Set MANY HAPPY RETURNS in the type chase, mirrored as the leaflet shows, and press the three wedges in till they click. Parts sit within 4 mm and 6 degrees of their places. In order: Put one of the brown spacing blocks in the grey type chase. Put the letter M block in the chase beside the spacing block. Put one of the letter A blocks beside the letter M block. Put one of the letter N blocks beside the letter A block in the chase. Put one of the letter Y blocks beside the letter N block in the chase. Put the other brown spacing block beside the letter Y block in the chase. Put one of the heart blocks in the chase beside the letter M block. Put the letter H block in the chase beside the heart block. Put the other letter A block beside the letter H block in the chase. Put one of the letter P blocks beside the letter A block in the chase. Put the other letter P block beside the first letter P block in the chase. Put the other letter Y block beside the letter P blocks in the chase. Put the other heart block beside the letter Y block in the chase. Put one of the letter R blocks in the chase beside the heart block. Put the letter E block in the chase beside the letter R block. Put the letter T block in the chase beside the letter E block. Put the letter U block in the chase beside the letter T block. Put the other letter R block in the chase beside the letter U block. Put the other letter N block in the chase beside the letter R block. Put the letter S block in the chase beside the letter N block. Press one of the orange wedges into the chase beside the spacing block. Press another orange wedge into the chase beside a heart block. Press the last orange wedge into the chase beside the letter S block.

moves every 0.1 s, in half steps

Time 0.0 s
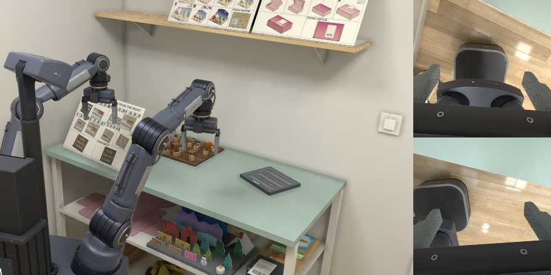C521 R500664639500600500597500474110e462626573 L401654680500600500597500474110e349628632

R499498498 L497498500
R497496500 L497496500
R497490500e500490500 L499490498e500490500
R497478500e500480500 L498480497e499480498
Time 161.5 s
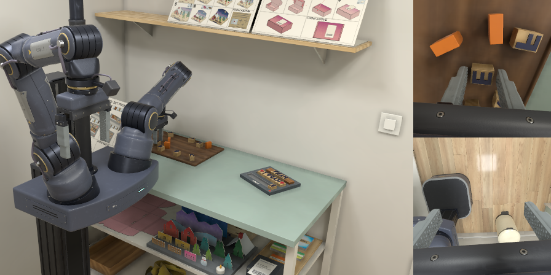C521 R436601486500600500449500414110e383562540 L449718791500600500454500411038e475616732

hold
hold
hold
hold
hold
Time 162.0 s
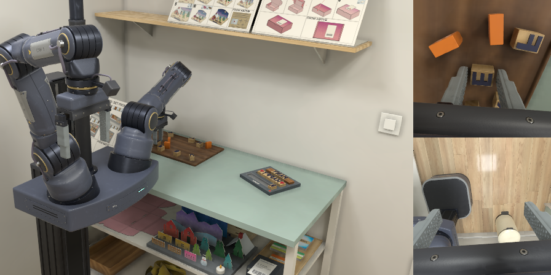C521 R436601486500600500449500414110e383562540 L449719791500600500454500411037e475616732

hold
hold
hold
L499488499500500500492
L499476499
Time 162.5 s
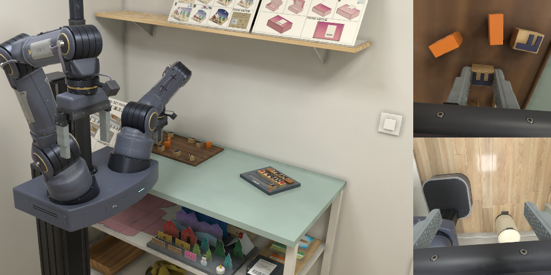C521 R436601486500600500449500414110e383562540 L449718790500600500454500411029e475615732

L500458500
L501446499
L512450489500492500500
L527462474500482500500e529468472
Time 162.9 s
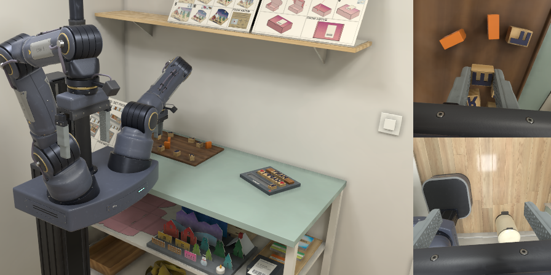C521 R436601486500600500449500414110e383562540 L449709790500600500455500411029e476609729

L557476450500466500500
L583484431499452501500
L596492418499442501500
L602496413499438501500
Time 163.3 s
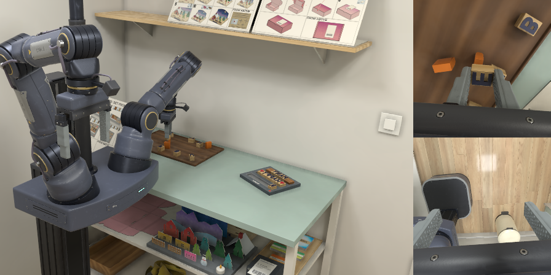C521 R436601486500600500449500414110e383562540 L465705777500600500485500401029e487601718

L601500414500438500500e562472426
L602500413499438499500e559478423
L601498414499440499500e554480423
L601498414500440500500e548482420
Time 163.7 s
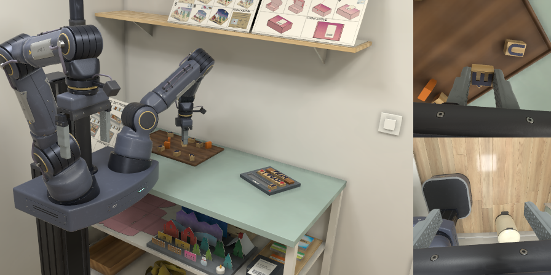C521 R436601486500600500449500414110e383562540 L486705760500600500528500404029e499595702

L602498416500438500500e547488416
L602500413499436499500e545496415
L603498411499436499500
L602500413499438501500
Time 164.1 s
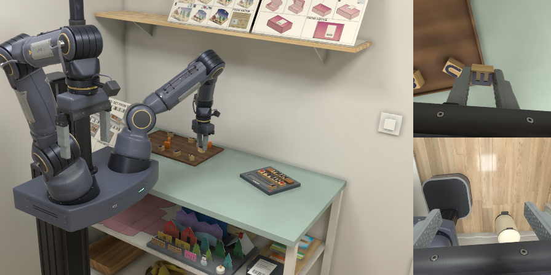C521 R436601486500600500449500414110e383562540 L507705742500600500567500425029e508594684

L602500416499438501500
L602500416500438500500e534518409
L603498414500436497500e530522404
L602498413500436497500e527528407
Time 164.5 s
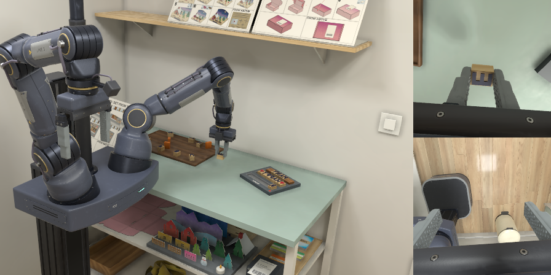C521 R436601486500600500449500414110e383562540 L528705724500600500592500461029e515597665

L599498415499438499500e521532416
L601498414500438500500
L603500414500436500500
L603498414500436500500
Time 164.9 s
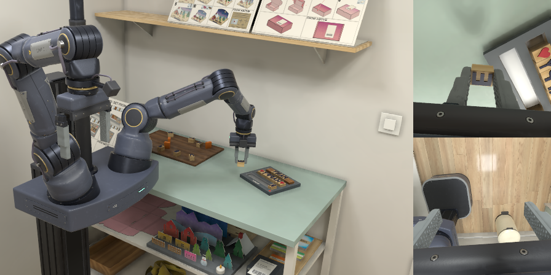C521 R436601486500600500449500414110e383562540 L549705706500600500600500504029e519604648

L601500414499438499500e511548439
L598500417499440499500e511552448
L580508431499448499500
L565514446499458499500
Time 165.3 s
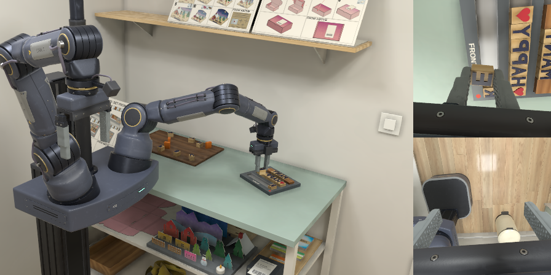C521 R436601486500600500449500414110e383562540 L569706690499600500590501543029e521614638

L539520468500474497500
L520522483501486499500
L506514494
L501504499
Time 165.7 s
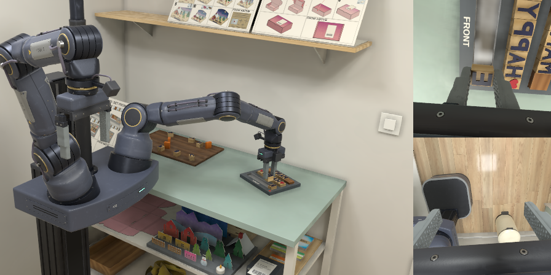C521 R436601486500600500449500414110e383562540 L575710685500600500584500555029e522619637

L499498501499500499500
hold
hold
L499512501
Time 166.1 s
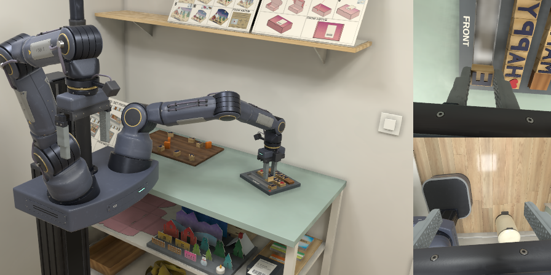C521 R436601486500600500449500414110e383562540 L575710685500600500584500555029e522619637

L499526501
L499534501
L497528500
L499520499
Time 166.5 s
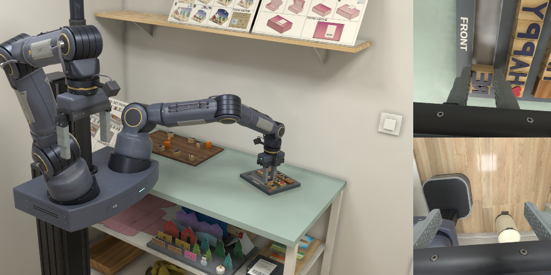C521 R436601486500600500449500414110e383562540 L575716685500600500584500555029e523622638

L500514497
L500510497
L499506499500500500510
L499502499500500500509
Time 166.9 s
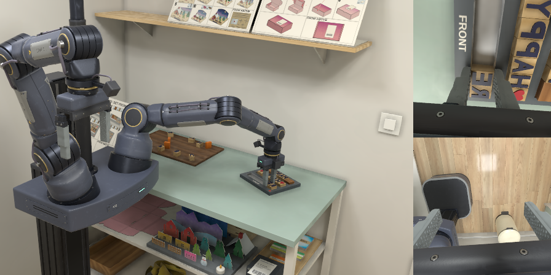C521 R436601486500600500449500414110e383562540 L575718685500600500584500555029e523624638

hold
hold
L499496501
L499488501
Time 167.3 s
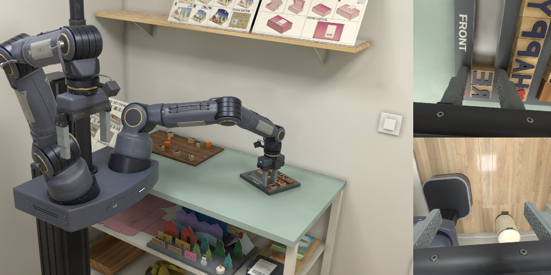C521 R436601486500600500449500414110e383562540 L575718684500600500584500554038e523624638

L499478501e499496496
L499464501
L496456504
L487454515500502500500
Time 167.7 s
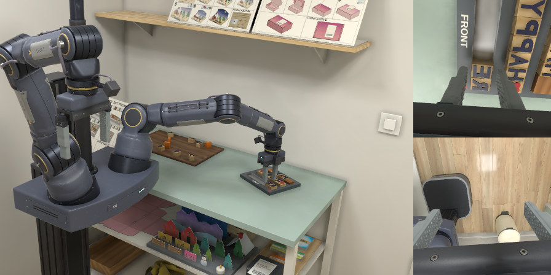C521 R436601486500600500449500414110e383562540 L575712685500600500584500555038e522621637

L474462533500508500500
L454474567500514500500
L435486596500520500500e502476545
L419494617500524500500e505480562
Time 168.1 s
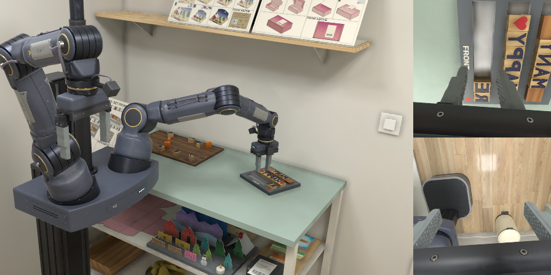C521 R436601486500600500449500414110e383562540 L567707697500600500588500547038e522614642

L416498620500526500500e503482572
L416498617500526500500e501486579
L414498619501526501500
L416498620501526501500
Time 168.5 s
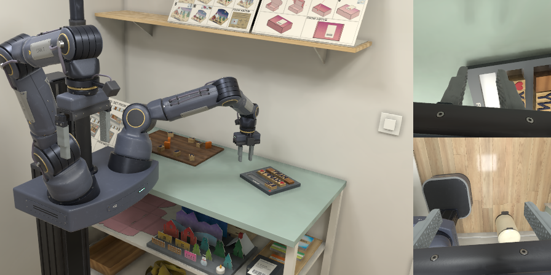C521 R436601486500600500449500414110e383562540 L550707721500600500595500530038e522611658

L414500622500526500500
L414498622500526500500e488506597
L416498620500526500500e484514596
L414498619500526500500e478518599
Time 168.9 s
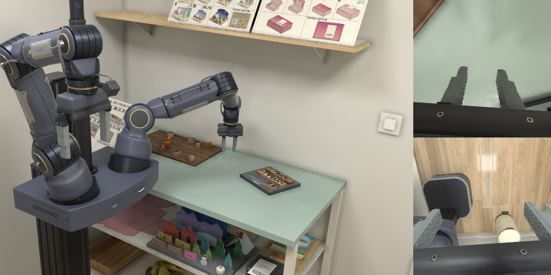C521 R436601486500600500449500414110e383562540 L533707746500600500599500512038e520612678

L414498619500526500500e471520600
L414498622501526499500e466528603
L416500620501526499500
L416500617500526500500
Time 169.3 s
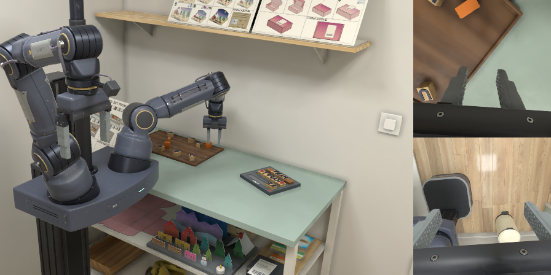C521 R436601486500600500449500414110e383562540 L516707771500600500600500493038e513617699

L416498617500526500500
L414498619501526499500
L416498617501524499500e419556595
L429504596501520499500
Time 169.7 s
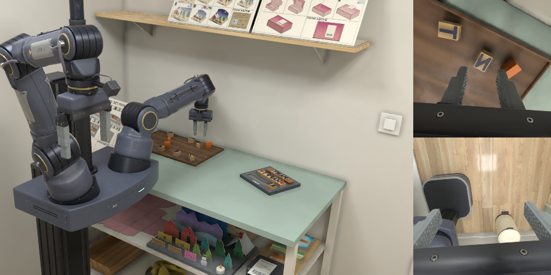C521 R436601486500600500449500414110e383562540 L499707795500600500597500475038e498626720

L448512573500516500500
L468514545501510499500
L480514525501506499500
L493508510
